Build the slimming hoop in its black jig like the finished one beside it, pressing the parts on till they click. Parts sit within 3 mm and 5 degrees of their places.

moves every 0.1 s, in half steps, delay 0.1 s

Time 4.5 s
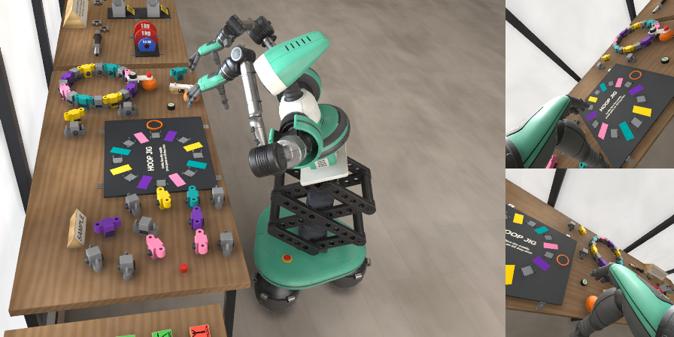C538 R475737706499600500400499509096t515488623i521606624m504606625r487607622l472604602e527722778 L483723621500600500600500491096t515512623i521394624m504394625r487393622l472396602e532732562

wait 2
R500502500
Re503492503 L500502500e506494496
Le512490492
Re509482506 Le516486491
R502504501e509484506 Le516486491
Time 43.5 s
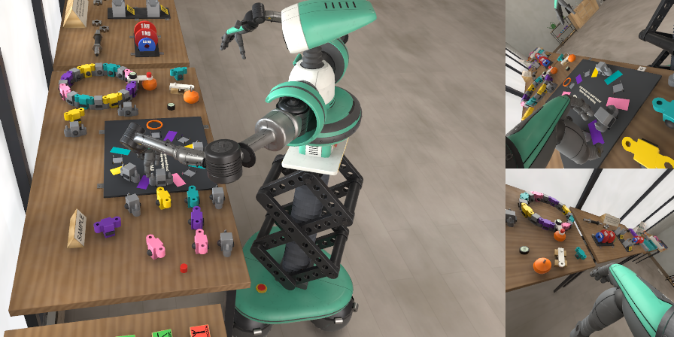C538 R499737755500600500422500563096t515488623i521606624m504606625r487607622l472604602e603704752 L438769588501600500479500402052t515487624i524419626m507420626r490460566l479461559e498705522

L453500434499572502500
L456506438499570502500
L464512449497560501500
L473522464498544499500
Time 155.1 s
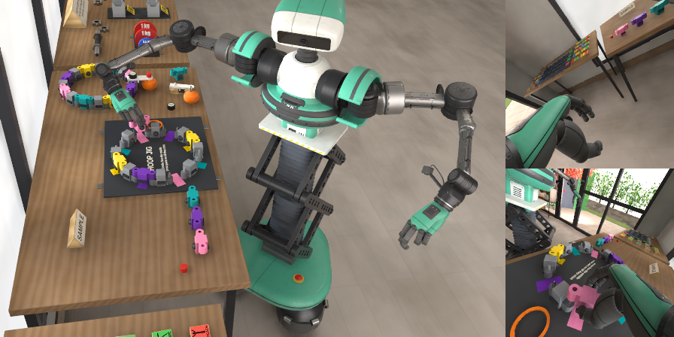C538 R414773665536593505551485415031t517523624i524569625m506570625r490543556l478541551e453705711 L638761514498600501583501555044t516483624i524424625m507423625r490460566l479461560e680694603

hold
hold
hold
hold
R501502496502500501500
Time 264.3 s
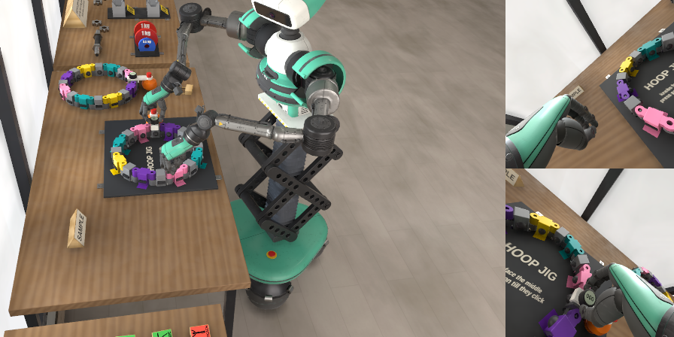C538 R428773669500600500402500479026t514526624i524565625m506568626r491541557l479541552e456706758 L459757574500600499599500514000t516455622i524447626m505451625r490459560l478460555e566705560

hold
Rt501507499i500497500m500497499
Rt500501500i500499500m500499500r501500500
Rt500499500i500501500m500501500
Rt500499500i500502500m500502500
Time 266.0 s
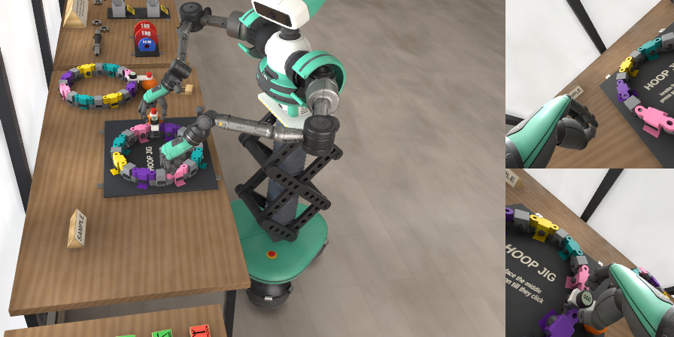C538 R428769669500600500402500479042t515518625i524575626m506576626r490540566l478540558e456704759 L459757574500600500599500514000t516455622i524447626m505451625r490459560l478460555e566706560

R483426571500506500500
R475450596500506500500l500499501
R472470609501508498500
R470480615501510498500
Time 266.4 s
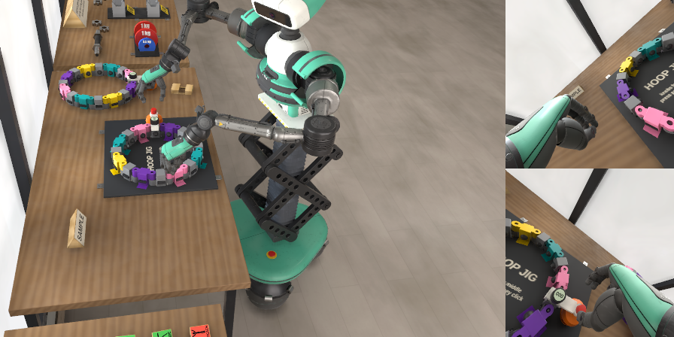C538 R424755683499600500402499483050t515514625i524580626m506579626r490540566l479540559e463700772 L459757574500600500599500514000t516455622i524447626m505451625r490459560l478460555e566706560

R469482612500510500500
R470484611500510500500
R475484596500508500500
R482488574500506500500
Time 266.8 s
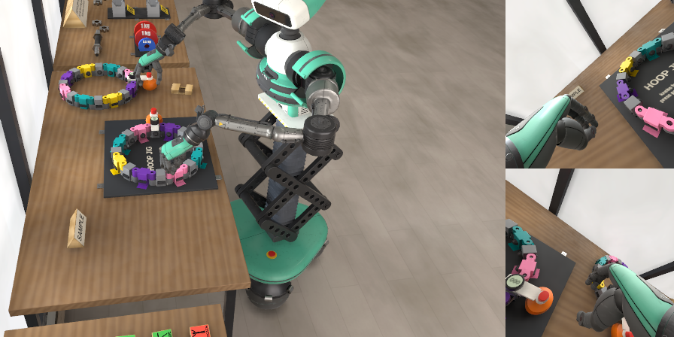C538 R418751707500600500401500490050t515514625i524580626m506579626r490540566l478539560e478702788 L459757574500600500599500514000t516455622i524447626m505451625r490459560l478460555e566706560

R487494544
R493498519502502501500
R499498504
hold
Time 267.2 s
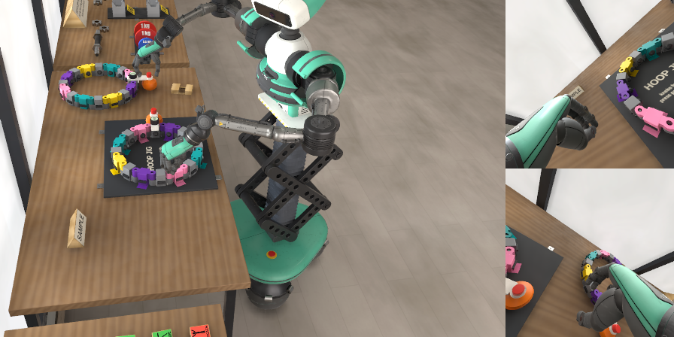C538 R415750718500600500400500493050t515514625i524580626m506579626r490540566l478539560e485702793 L459757574500600499599500514000t516455622i524447626m505451625r490459560l478460555e566706560

hold
hold
R500500500
hold
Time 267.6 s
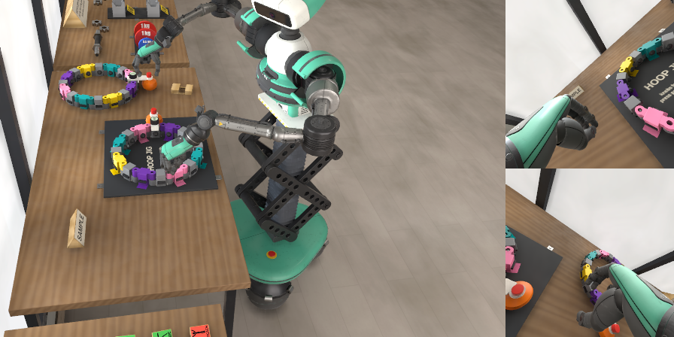C538 R415749718500600501400500493050t515514625i524580626m506579626r490540566l478539560e485702793 L459757574500600499599500514000t516455622i524447626m505451625r490459560l478460555e566706560

hold
hold
hold
hold
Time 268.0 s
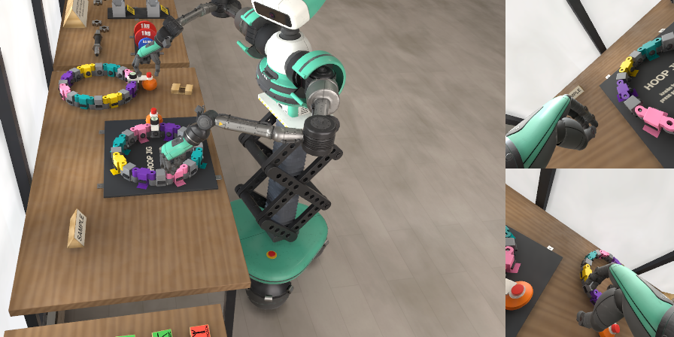C538 R415749718500600501400500493050t515514625i524580626m506579626r490540566l478539560e485702793 L459757574500600499599500514000t516455622i524447626m505451625r490459560l478460555e566706560

hold
Lm501500500
hold
hold
hold
hold
Lm499500500
hold
hold
hold
hold
hold
hold
hold
hold
hold
hold
hold
hold
hold
hold
hold
hold
hold
hold
hold
hold
hold
Lm501500500
Lt499499500
hold
hold
hold
hold
Lm499500500
Lt499500500
hold
hold
hold
hold
hold
hold
hold
hold
Lt499499500
hold
hold
Lm501500500
hold
hold
hold
hold
hold
Lt499500500
Lm499500500
hold
hold
hold
hold
hold
hold
hold
hold
Lm501500500
hold
hold
hold
hold
hold
hold
hold
hold
hold
hold
Lt500500499
hold
hold
hold
hold
Lt499499500
hold
hold
hold
hold
hold
hold
hold
hold
hold
hold
hold
hold
hold
hold
hold
hold
hold
hold
hold
hold
hold
Lt499499500
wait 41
done
